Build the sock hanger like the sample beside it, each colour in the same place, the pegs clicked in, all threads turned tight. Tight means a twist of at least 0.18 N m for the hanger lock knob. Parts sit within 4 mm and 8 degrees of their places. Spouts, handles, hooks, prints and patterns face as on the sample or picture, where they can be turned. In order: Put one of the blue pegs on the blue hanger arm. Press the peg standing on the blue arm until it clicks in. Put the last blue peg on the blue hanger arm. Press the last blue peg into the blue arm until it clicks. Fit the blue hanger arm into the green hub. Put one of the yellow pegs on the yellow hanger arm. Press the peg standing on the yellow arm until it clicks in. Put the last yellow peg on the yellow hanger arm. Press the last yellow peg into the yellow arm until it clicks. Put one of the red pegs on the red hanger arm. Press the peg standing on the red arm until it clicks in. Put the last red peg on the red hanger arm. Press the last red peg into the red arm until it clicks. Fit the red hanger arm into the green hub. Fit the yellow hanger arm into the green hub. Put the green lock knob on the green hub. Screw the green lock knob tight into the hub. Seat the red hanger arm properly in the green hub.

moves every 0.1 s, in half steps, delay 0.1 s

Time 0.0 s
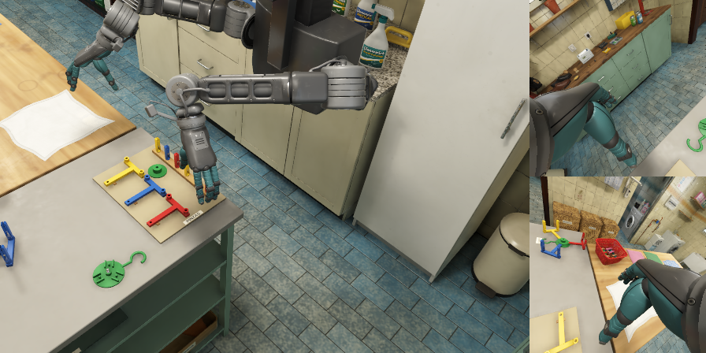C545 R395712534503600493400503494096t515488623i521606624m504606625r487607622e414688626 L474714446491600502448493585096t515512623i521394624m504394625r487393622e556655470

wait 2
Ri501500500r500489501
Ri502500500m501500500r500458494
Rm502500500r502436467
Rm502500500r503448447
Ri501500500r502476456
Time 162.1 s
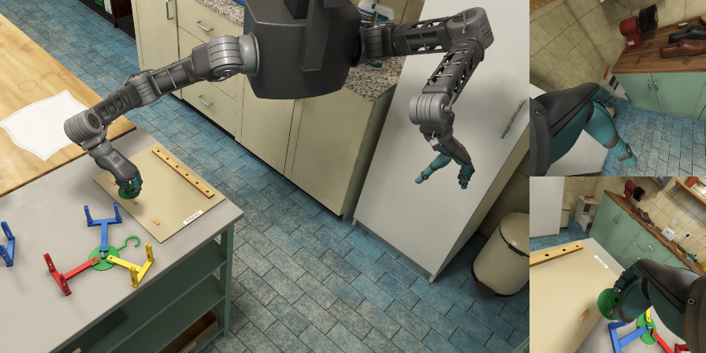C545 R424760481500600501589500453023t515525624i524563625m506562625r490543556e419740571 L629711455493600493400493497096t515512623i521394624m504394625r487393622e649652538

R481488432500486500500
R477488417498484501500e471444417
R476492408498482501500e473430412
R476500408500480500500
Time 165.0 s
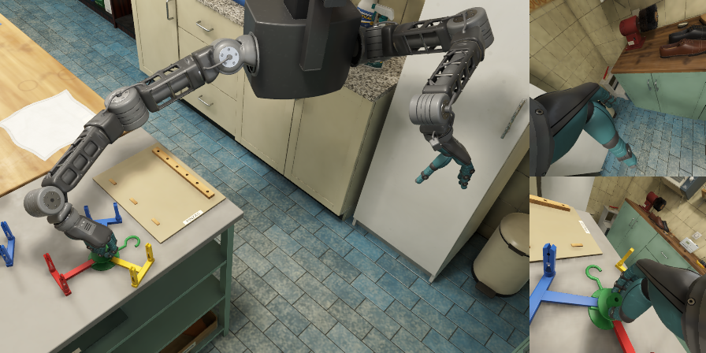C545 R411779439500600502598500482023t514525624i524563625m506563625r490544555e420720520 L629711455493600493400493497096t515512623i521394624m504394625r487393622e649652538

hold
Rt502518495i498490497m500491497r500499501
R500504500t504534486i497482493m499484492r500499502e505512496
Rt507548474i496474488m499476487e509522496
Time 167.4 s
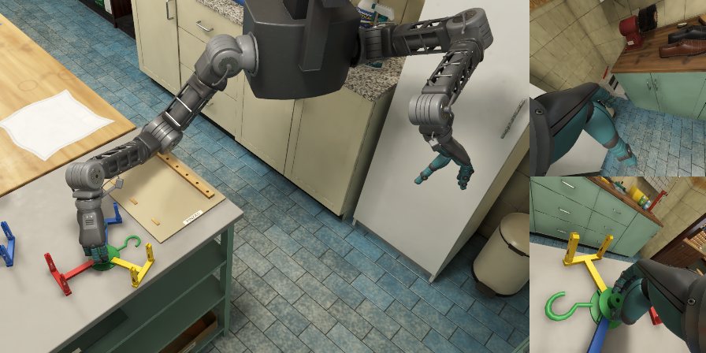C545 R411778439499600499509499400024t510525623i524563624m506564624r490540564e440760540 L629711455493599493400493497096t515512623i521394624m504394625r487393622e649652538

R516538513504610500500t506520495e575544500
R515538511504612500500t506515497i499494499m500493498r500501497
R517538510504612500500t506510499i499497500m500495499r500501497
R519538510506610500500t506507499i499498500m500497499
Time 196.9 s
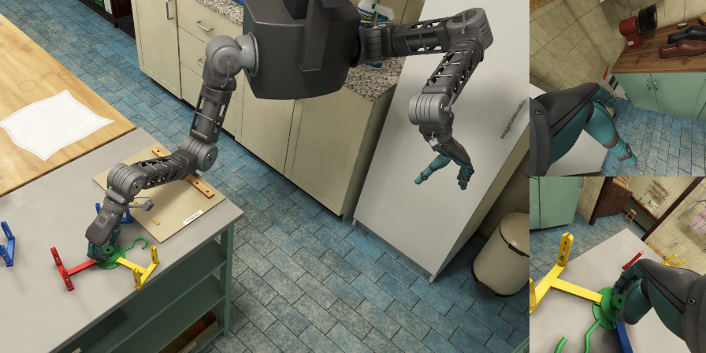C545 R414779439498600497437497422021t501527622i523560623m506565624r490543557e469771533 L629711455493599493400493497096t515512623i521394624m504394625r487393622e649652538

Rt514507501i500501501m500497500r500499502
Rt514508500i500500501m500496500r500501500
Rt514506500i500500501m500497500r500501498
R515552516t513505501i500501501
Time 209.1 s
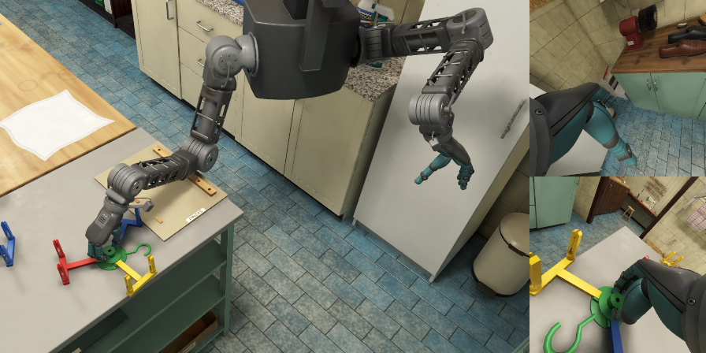C545 R415779439499600497436497423022t508526623i524562624m506564624r490542558e469771533 L629711455493599493400493497096t515512623i521394624m504394625r487393622e649652538

hold
Rt507508500i499498500m500498500
Rt507507500m500499500
Rt507506500i500499500
Rt507505500r500500501
Rr500499501
Ri499499501r500499502
Rt507507500i499498501
Rt507508499i499498500m500498499r500501500
Rr500501498
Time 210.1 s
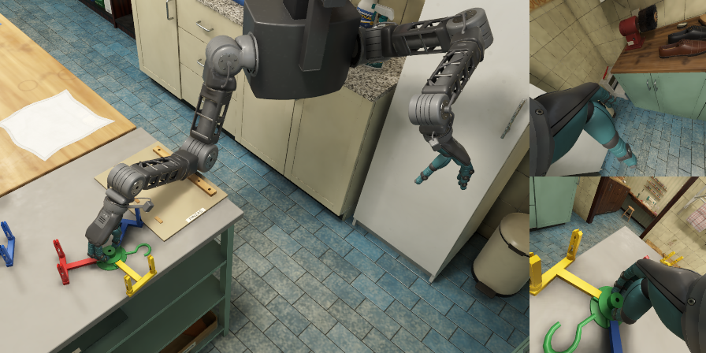C545 R415779439499600498436498423022t509527623i524563624m506564624r490543557e469771533 L629711455493599493400493497096t515512623i521394624m504394625r487393622e649652538

Rt507507500m500499500
Rt507507500m500498500r500500499
Rt507512499i499496500m500496499
Rt507513498i499495500
Rt507512498
Rt507510499i499497500m500497499
Rt507509499m500498499r500500499
Rt507506500i499498500m500499500
Rt507505500i500499500r500500501
Rt507504500m500499500
Rr500499502
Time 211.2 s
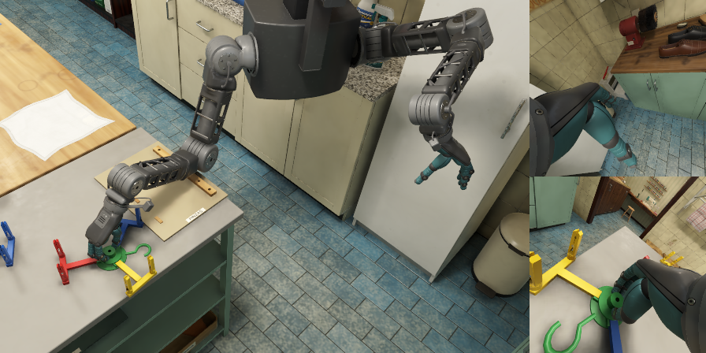C545 R415779439499600497436498423022t509527623i524563624m506564624r490543556e469771533 L629711455493599493400493497096t515512623i521394624m504394625r487393622e649652538

Rr500499502
Rt506509499i499497500m500498499r500500501
Rt506511499i499496500m500497499r500501499
Rt507514498i499495500m500496499
hold
Rt506512498r500500499
Rt506509499i499497500m500498499
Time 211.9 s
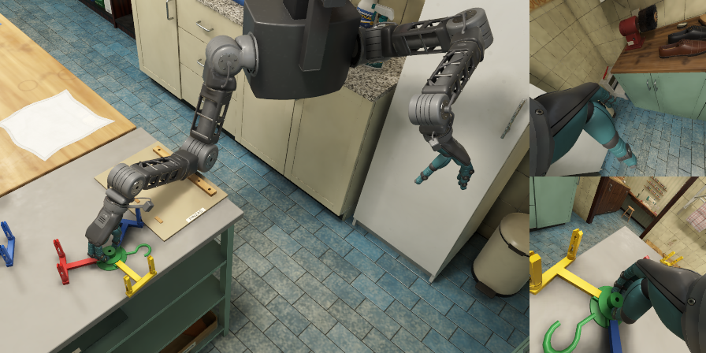C545 R414779439499600497436497423021t509527623i524562624m506563624r490543557e469771533 L629711455493599493400493497096t515512623i521394624m504394625r487393622e649652538

Rt506507500i499498500m500499500
Rt506504500i499499500m500500501
Rt506503500i499500500r500499501
Rm500501500r500499502
Rr500499503
Rt506508500i499497501m500499500
Rt507514498i499495500m500496499r500500501
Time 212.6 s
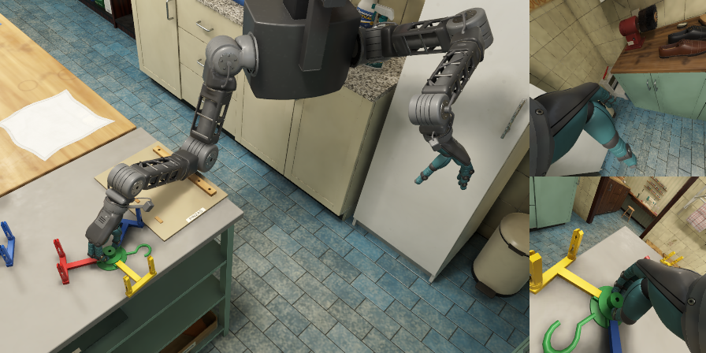C545 R415779439499600498436498423022t509526623i524563624m506564624r490542558e469771533 L629711455493599493400493497096t515512623i521394624m504394625r487393622e649652538

Rt507521495i499491498m500492497r500501499
Rt507519496i499493499m500494498r500501498
Rt507514497i499495499m500496498r500501497
Rt506511499i499496500m500498500
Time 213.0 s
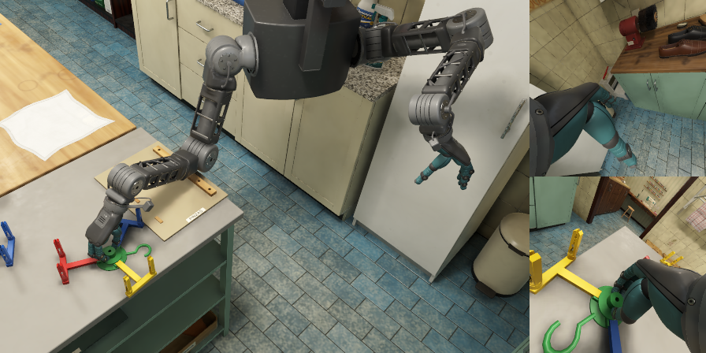C545 R415779439499600497436497423021t510527623i524563624m506563624r490543558e469771533 L629711455493599493400493497096t515512623i521394624m504394625r487393622e649652538

Rt506507500i499498500m500499500
Rt506505500
Rt506504500i499499500m499500500r500500501
Rt506503500m500501500r500499502
Rr500499503
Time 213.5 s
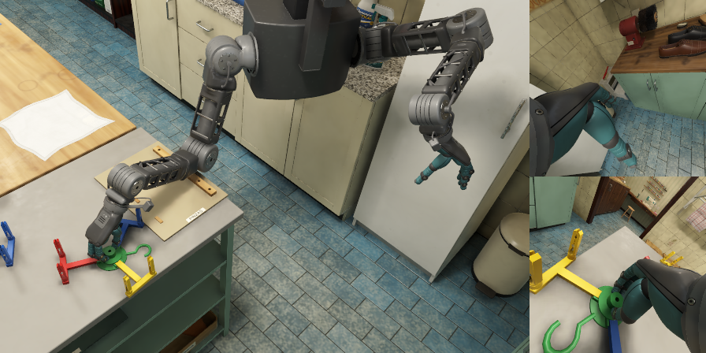C545 R415779439499600497436498423022t510527623i524563624m506563624r490543556e469771533 L629711455493599493400493497096t515512623i521394624m504394625r487393622e649652538

Rt506507500i499497501m500498500r500499502
Rt506512499i499495500m500496499
Rt507518496i499492499m500493498r500501499
Rt507516497i499494499m500495498r500501498
Rt506512498i499496499m500497499
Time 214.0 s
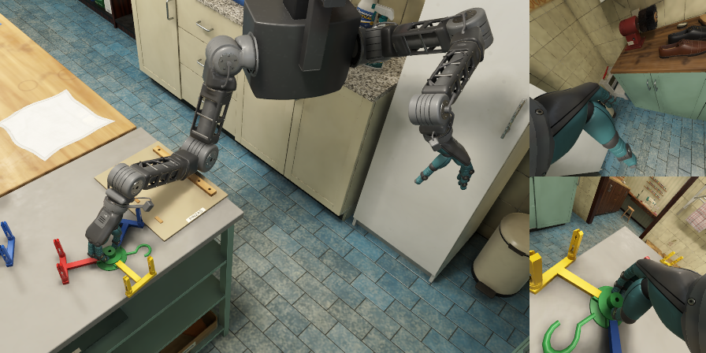C545 R414779439499600497436497423021t510527623i524563624m506562624r490542558e469771533 L629711455493599493400493497096t515512623i521394624m504394625r487393622e649652538

Rt506508499i499497500m500499500r500500498
Rt506505500i499498500m500501500
Rt506504500i500499500r499500500
Rt506503500r500499502
Rt506504500r500499503
Rt506508499i499497500m500498499r500500502
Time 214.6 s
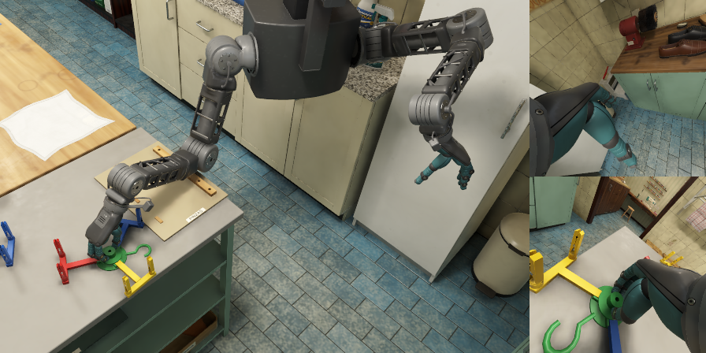C545 R414779440499600497436497423022t510527623i524563624m506564624r489542557e469771533 L629711455493599493400493497096t515512623i521394624m504394625r487393622e649652538

Rt506514498i499494500m500495499
Rt507520496i498491499m500493498r500501498
Rt507519496
Rt506517496i498493498m500495498
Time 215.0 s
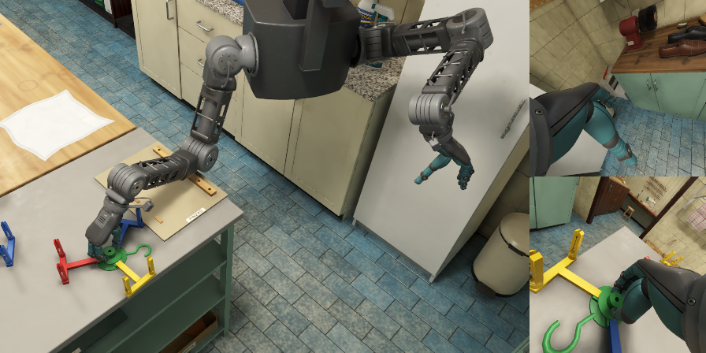C545 R414779439499600497436497423021t510527623i524563624m506562624r490543557e469771533 L629711455493599493400493497096t515512623i521394624m504394625r487393622e649652538

Rt506512498i499495499m500497499r500500499
Rt506509499i499497500m500499500
Rt506506500i499498500
Rt505504500m500501500
Rt505503500i500499500r500499501
Rt505502501i500499501r500499503
Rt506505500i500498500m500499500
Rt506510499i499496500m500497499r500500501
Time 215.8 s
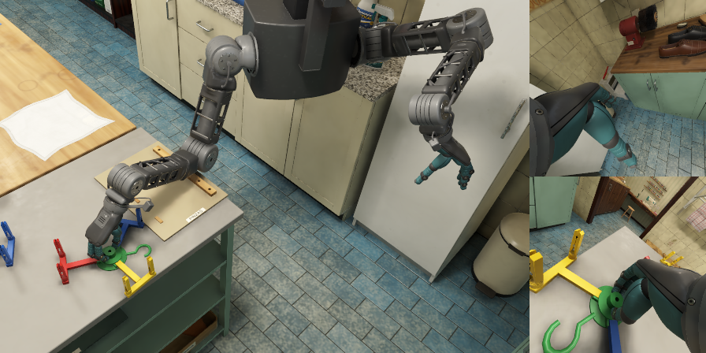C545 R414779439499600497436498423022t510526623i524563624m506564624r490542557e469771533 L629711455493599493400493497096t515512623i521394624m504394625r487393622e649652538

Rt506513498i499495499m500496499r500501499
Rt506512498r500501498
Rt506511498m500497499r500501498
Rt506510499i499496500m500498499
Rt506509499r500500499
hold
Ri499497500
Rt505508499m500499500
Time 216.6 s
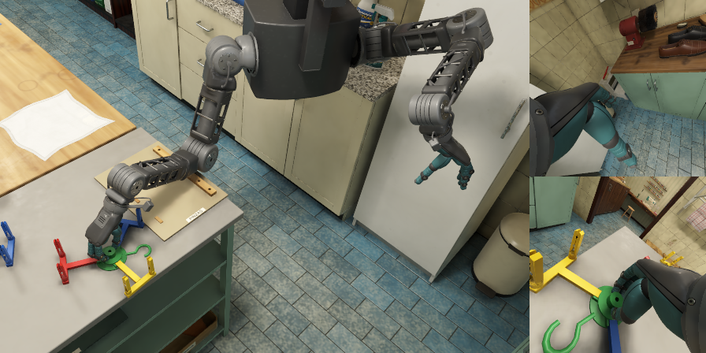C545 R414779439499600497436498423022t510527623i524563624m506563624r490543556e469771533 L629711455493599493400493497096t515512623i521394624m504394625r487393622e649652538

hold
Rt505507500
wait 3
Rt505506500i500498500
Rm500499500
Rt505505500r500500501
Rt505504500m499500500
Rm500500501r500499502
Rm501500500
Rt505506500m500499500
Rt505507499i499497500
Rt505508499r500501499
Rr500501498
R516552517506488498500t505509499i499496500m500498499
R518550517506472498500t506510499
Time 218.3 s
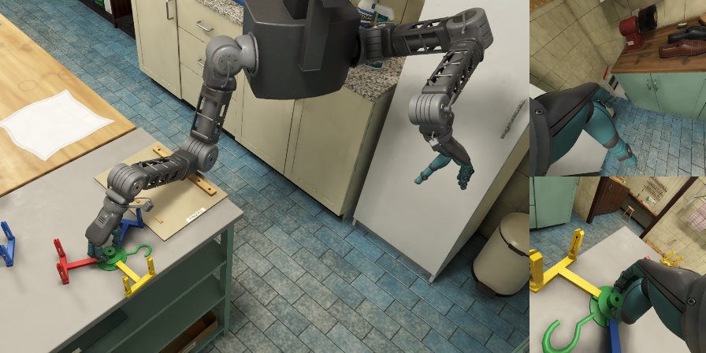C545 R414779439499600497436497423022t510527623i524563624m506563624r490543557e469771533 L629711455493599493400493497096t515512623i521394624m504394625r487393622e649652538

R518550517506464498500
R518550517507460495500t503509499
R516550517507460495500t502508499
R515550516507460497500t501507499i500495500m500499500
